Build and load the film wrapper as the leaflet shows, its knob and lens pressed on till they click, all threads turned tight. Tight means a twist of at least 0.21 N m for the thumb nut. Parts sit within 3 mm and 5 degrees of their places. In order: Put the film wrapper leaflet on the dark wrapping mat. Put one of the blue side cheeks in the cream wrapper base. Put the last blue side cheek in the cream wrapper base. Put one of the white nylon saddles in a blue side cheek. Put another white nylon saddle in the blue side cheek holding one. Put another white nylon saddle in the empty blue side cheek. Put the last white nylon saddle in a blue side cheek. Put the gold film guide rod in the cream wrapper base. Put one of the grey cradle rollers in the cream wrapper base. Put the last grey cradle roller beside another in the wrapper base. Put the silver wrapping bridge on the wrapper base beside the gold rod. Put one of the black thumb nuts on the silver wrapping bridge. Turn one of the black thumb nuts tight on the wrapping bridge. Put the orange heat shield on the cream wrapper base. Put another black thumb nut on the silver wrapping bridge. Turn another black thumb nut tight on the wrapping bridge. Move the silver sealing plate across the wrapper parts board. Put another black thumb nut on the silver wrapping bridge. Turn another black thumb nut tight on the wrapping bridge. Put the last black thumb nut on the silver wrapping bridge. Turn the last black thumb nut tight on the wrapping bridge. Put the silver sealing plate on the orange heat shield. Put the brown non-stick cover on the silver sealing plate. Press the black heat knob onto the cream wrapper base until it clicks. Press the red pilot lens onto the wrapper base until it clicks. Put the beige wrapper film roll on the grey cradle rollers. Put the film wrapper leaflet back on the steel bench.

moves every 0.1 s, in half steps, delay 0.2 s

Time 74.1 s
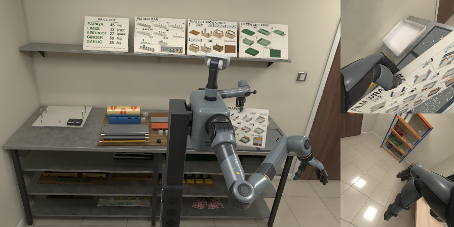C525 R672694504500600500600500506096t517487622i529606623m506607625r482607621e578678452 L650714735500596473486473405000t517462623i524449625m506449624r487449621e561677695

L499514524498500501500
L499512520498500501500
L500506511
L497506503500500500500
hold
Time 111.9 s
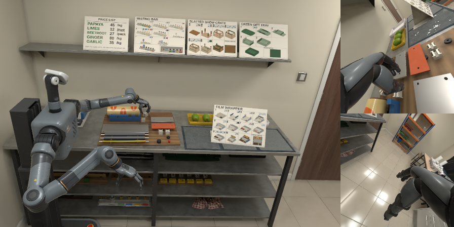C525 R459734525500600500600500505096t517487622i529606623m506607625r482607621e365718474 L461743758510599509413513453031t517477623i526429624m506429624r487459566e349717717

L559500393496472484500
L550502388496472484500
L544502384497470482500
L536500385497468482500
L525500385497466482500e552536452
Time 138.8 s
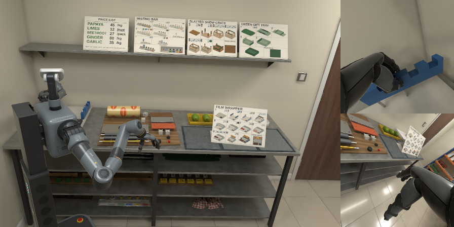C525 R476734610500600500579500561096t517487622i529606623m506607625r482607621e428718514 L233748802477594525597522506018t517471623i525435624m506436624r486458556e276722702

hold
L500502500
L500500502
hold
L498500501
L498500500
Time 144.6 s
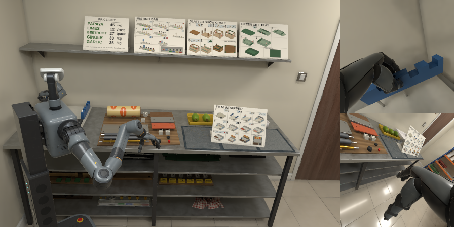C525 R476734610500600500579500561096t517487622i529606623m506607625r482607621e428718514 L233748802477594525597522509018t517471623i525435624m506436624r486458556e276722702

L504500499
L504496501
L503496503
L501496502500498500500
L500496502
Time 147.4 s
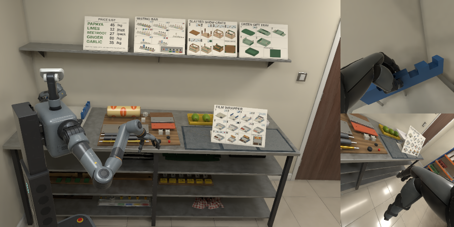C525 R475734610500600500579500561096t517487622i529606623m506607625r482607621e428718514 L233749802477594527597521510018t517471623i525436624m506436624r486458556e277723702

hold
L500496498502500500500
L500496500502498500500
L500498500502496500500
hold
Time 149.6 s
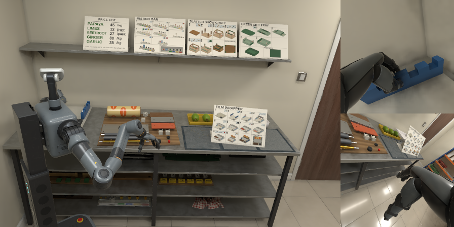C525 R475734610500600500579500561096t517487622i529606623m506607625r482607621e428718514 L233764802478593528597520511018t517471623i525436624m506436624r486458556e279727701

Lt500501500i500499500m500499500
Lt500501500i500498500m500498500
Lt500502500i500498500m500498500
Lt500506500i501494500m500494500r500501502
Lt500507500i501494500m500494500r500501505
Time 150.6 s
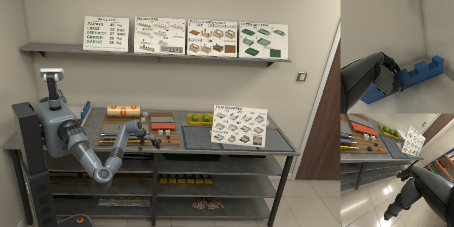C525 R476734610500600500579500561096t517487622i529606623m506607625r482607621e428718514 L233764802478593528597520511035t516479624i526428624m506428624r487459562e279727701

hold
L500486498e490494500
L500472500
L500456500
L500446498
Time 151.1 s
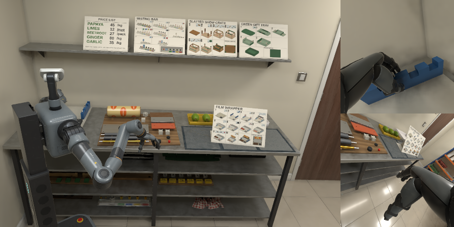C525 R476734610500600500579500561096t517487622i529606623m506607625r482607621e428718514 L233762802477593529597520511035t516479624i526428624m506428624r487460566e279726701

L500442500
L500448500
L500460500498500500500
L500474500
L500488500
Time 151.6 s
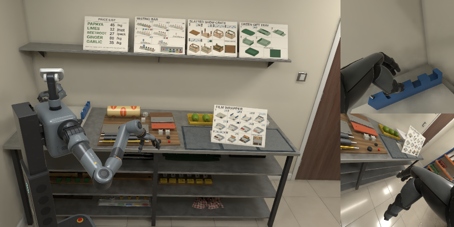C525 R476734610500600500579500561096t517487622i529606623m506607625r482607621e428718514 L233748802478593529597520511035t516479624i526428624m506428624r487460566e276723702

L500496500
hold
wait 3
L500502500
hold
hold
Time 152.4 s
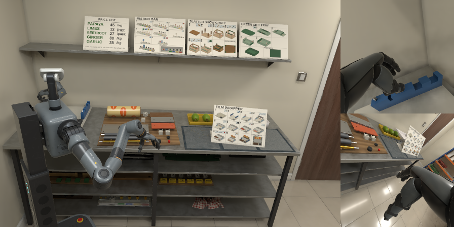C525 R476734610500600500579500561096t517487622i529606623m506607625r482607621e428718514 L233746802478593528597520511035t516479624i526428624m506428624r487460566e276722702

hold
L500500500i500499501m500501500
Lt500508501i501490502m500508496
Lt500520501i502479502m500521480
Lt501526500i503472499m500527460
Lt501525498m500520460
Lt500517497i501487497m500508475
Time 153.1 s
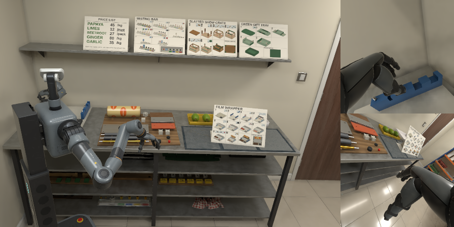C525 R476734610500600500579500561096t517487622i529606623m506607625r482607621e428718514 L233746802478593528597520511046t516491625i527413627m506443612r487460566e276722702

Lm500501488
Lm500499494
hold
hold
L514500495498508500500t500495501i499510501
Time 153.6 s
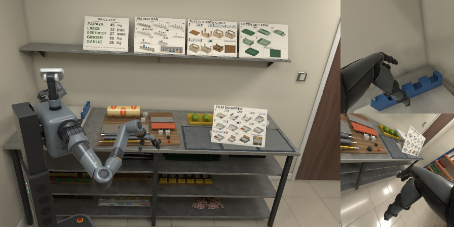C525 R476734610500600500579500561096t517487622i529606623m506607625r482607621e428718514 L233746802478593528597520511070t517512622i529395624m506456576r487460566e276722702

L529498490494518501500t500490502i498516502
L544498486490526500500t500489501i498515501
L560496481488534499500t500487500i499512500e476522463
L577496477484544500500t500489500i499510500e473522459
L589498472481550502500t500488500i499511500e477520459
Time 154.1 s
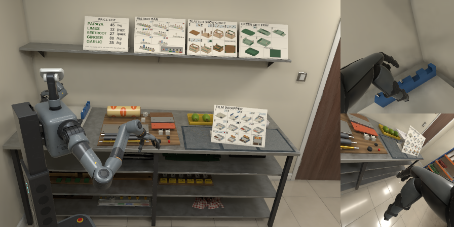C525 R476734610500600500579500561096t517487622i529606623m506607625r482607621e428718514 L240746800482595526598520495052t517502624i527411625m506456575r487460566e274725698

L595496471479554503500t500486500i499512500e480518462
L598496470478556505500t500488500i499510500e481512469
L600496470478556505500t500490500i499506500e484506473
L600496470480556506500t500503500i500502500e486500480
L602498471480558507500t500495499i499510498m500500499r500500499e487498487
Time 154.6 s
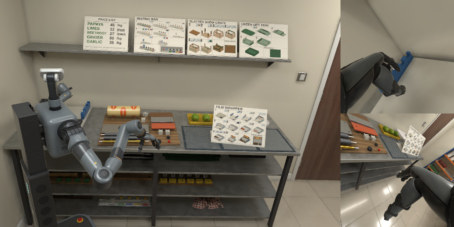C525 R476734610500600500579500561096t517487622i529606623m506607625r482607621e428718514 L265745792488598516583519447025t517484624i526427625m506456575r487460566e267730688

L602498471481558510500t500501500i500501500m500501500r500500501e487496493
L602496471483556510500t500496500e490490498
L600496470483556512500t500494499i500502499m500500499r500499500
L598496470485554513500t500497500i500498500m500499500r500499500
L591498472487550511500
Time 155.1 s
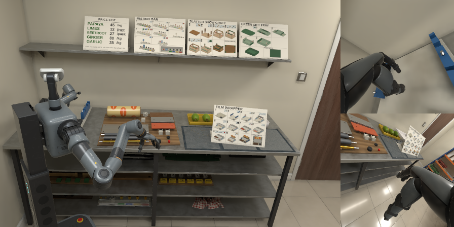C525 R476734610500600500579500561096t517487622i529606623m506607625r482607621e428718514 L292743783484598507542513410021t517481623i526430625m506457575r487460567e264729685

L577498477489544510500m500500501
L562498482489536510500r500501500
L544498486492524506500
L529498492497514503500
L513498497498508500500
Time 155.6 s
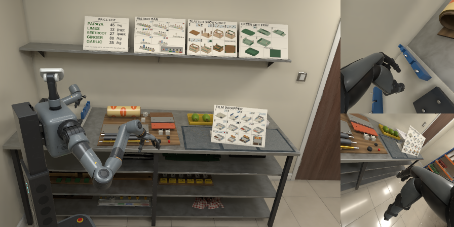C525 R476734610500600500579500561096t517487622i529606623m506607625r482607621e428718514 L313743776475597505502506400019t517479623i526429625m506456575r487460567e264726688

hold
L500500500500500500500
hold
L500500500
hold
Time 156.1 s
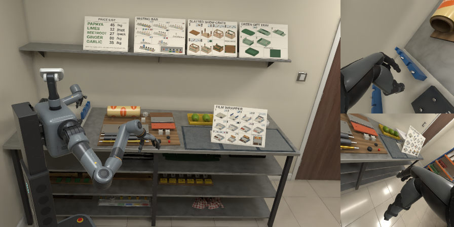C525 R476734610500600500579500561096t517487622i529606623m506607625r482607621e428718514 L315742776475597505497505400019t517479623i526429625m506456575r487460567e264725689

B500500493
B500500482
R500500498 B500500467
L504498499e495494503 B500500454
B500500444
R501500496 B500500436
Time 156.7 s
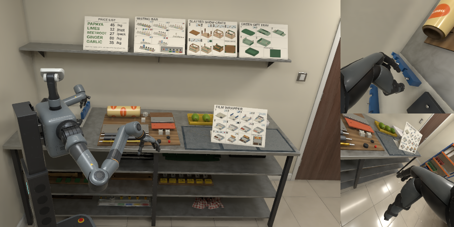C525 R476734601500600500583500556096t517487622i529606623m506607625r482607621e424718510 L327743777475597507491505401019t517479623i526429625m506456575r487460567e269725692

L502500500 B500500430
B500500425
B500500423
B500500424
B500500427
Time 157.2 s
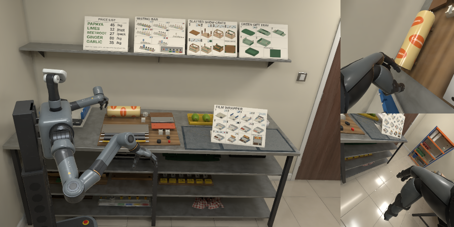C525 R473734564500600500594500534096t517487622i529606623m506607625r482607621e401719490 L374743772478597513466505406019t517479623i526429625m506456575r487460567e294725705

B500500432
B500500439
B500500449
L498500501 B500500460
R501500502 B500500473
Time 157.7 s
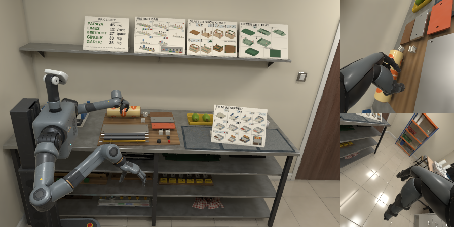C525 R461734529500600500600500509096t517487622i529606623m506607625r482607621e371719476 L418743756482597518443505418019t517479623i526429625m506456575r487460567e325725711

L496500502 B500500486
R502498504 L497500503 B504500496
L497500503 B516500501
B529500501
B533500500
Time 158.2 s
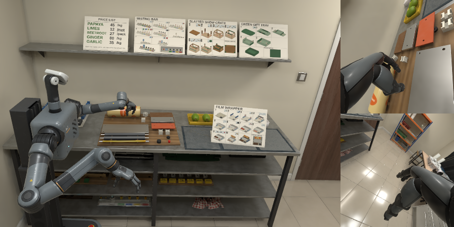C525 R457733520500600500600500501096t517487622i529606623m506607625r482607621e361719473 L429742749483597520437505422019t517479623i526429625m506456575r487460567e336725712

B526500500
B512500502
B502500509
B498500518
B499500519
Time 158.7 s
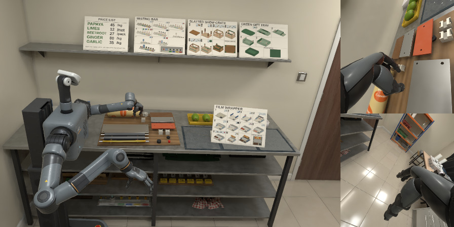C525 R472735521499600500600501502096t517487622i529606623m506607625r482607621e374718473 L443743750482596520438504422019t517479623i526429625m506456575r487460567e348725712

hold
hold
hold
hold
L496498500
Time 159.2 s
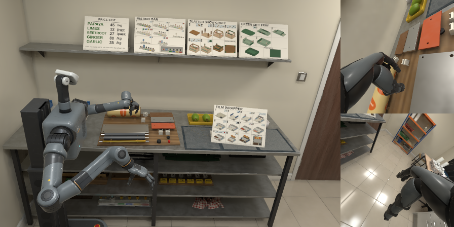C525 R473734526500600500600500506096t517487622i529606623m506607625r482607621e379718474 L435743754482597519441505419019t517479623i526429625m506456575r487460567e342725712

hold
R503502501
hold
hold
hold
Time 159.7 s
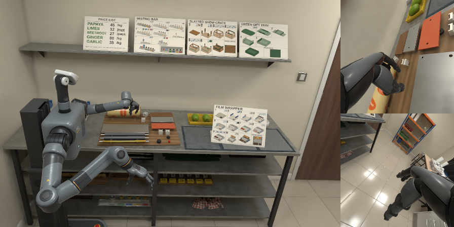C525 R472734526500600500600500506096t517487622i529606623m506607625r482607621e379718474 L435743753482597519441505420019t517479623i526429625m506456575r487460567e343725712

L503500507500494500500
L510500515500488500500
L516500524500480500500
L519500533500474500500
L523500538500468500500
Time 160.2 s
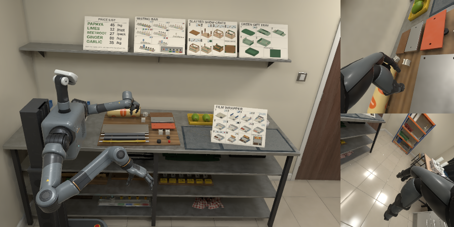C525 R472734526500600500600500506096t517487622i529606623m506607625r482607621e379718474 L436742756481597518446505416019t517479623i526429625m506456575r487460567e345724712

L525498542502464499500
L526498544502464499500
L526498546502464499500
L526500546500464500500
L526500546500464500500
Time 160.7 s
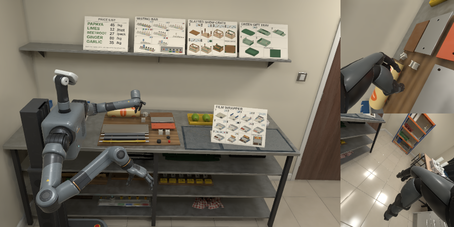C525 R472734526500600500600500506096t517487622i529606623m506607625r482607621e379718474 L443742766477597511475505403019t517479623i526429625m506456575r487460567e360722715

L526500544502464499500
L524504544502464499500
L524518544502464499500
L522532541502466499500
L517552528502476499500
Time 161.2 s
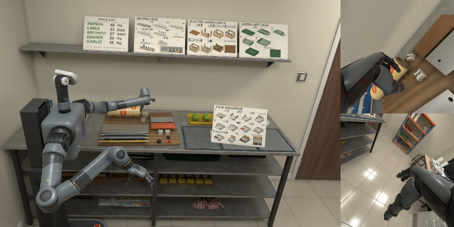C525 R472734526500600500600500506096t517487622i529606623m506607625r482607621e379718474 L450743778474597502509504401019t517479623i526429625m506456575r487460567e381717715

L510564515502488499500
L502556506
L500538500
L500518500
hold
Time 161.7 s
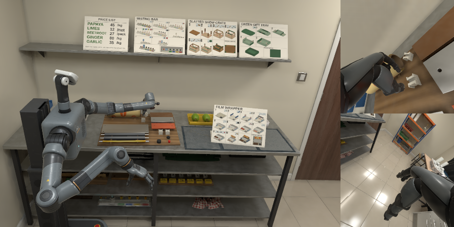C525 R472734526500600500600500506096t517487622i529606623m506607625r482607621e379718474 L453756783474597498525505403019t517479623i526429625m506456575r487460567e395716710

hold
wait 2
L500514500
L500530500500502500500
L501540497
L500542500
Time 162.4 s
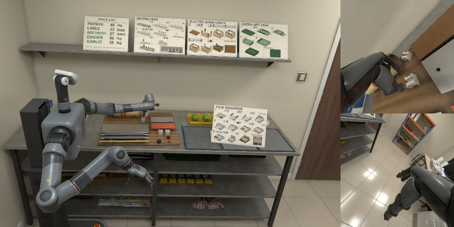C525 R472734526500600500600500506096t517487622i529606623m506607625r482607621e379718474 L453759783475597498525505403019t517479623i526429625m506456575r487460567e395717709

L500536500
L502526499
L500514500
hold
hold
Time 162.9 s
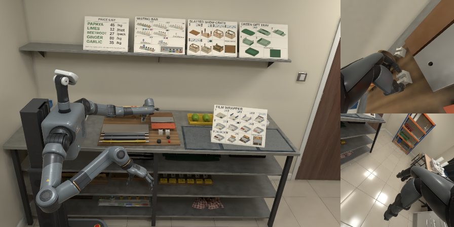C525 R472734526500600500600500506096t517487622i529606623m506607625r482607621e379718474 L453769783474597499524505403019t517479623i526429625m506456575r487460567e396720707

hold
Lt500495500i499505500
hold
Lt500495500
Lt500496500i499505500
Lt500496500i499505500
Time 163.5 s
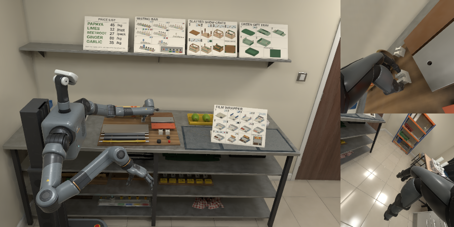C525 R472734526500600500600500506096t517487622i529606623m506607625r482607621e379718474 L453769783475597499524505403014t517475623i525432625m506456575r487460567e396720707

Lt501496499i500505499
Lt502483495i499516494m500500497r500499498
Lt503472489i498527487r500500497
Lt504468487i498530485m500500497
Lt506468487i498530485m500500497r500500497
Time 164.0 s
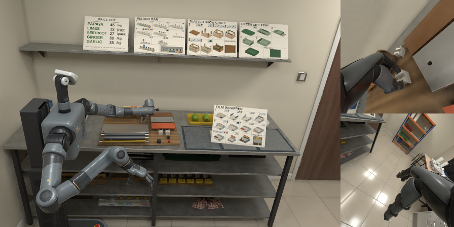C525 R472734526500600500600500506096t517487622i529606623m506607625r482607621e379718474 L453769783475597499524505403010t517473623i525436625m506456575r487460566e396720707

Lm500500497r500500497
Lm500500497r500500497
Lt510470488i497530485m500500497r500500497
L500490500
L500476500m500500497r500499497
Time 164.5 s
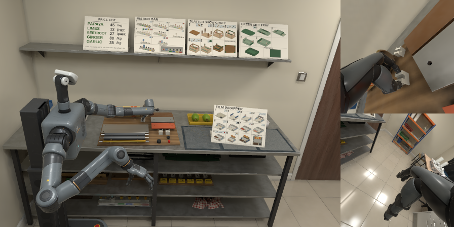C525 R472734526500600500600500506096t517487622i529606623m506607625r482607621e379718474 L453769783475597499524505403007t512470622i525437624m506456569r487460561e396720707

L500456500e491484514
L500436500t511469488m500500497r500499498
L497418499
L495406498500502500500
L476408494498506501500t510469487m500499499r500499499
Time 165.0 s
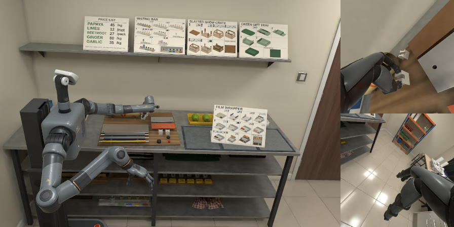C525 R472734526500600500600500506096t517487622i529606623m506607625r482607621e379718474 L453760783475597499524505403007t513470623i525437624m506456566r487459558e395717709

L451422489498512501500
L425448484498518501500
L408474480499522503500
L400490479499522503500
L399498477498522501500
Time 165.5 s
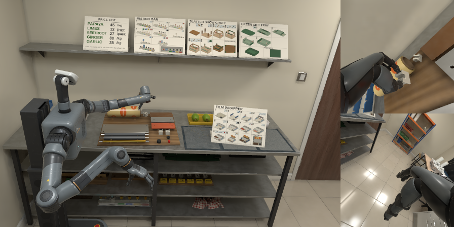C525 R472734526500600500600500506096t517487622i529606623m506607625r482607621e379718474 L444739781475597501515505401008t515471623i525437624m506455564r486458557e380715716

L399500477498524501500e378522485
L399502477498524501500e383520475
L398502480498524501500
L398502480498522501500
L407500481499520503500
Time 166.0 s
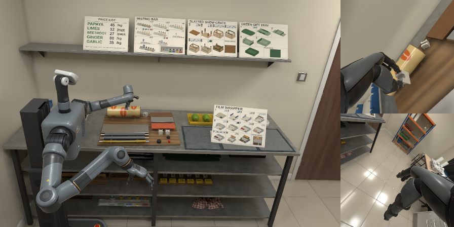C525 R472734526500600500600500506096t517487622i529606623m506607625r482607621e379718474 L416738776476597507493505400008t515471623i525437624m506455564r486458556e347721714

L421500484501518502500
L439500487500514500500e441504463
L458500493498508501500
L477500496498504501500
Lt510468487i498531485
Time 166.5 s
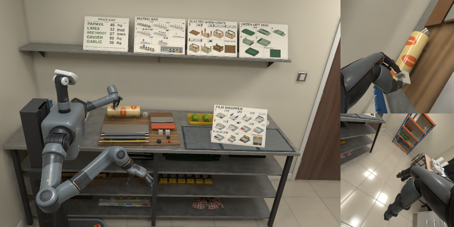C525 R472734526500600500600500506096t517487622i529606623m506607625r482607621e379719474 L393738772477597512475506403008t515471623i525437624m506455564r486458556e324726702

hold
hold
hold
hold
Le509514495
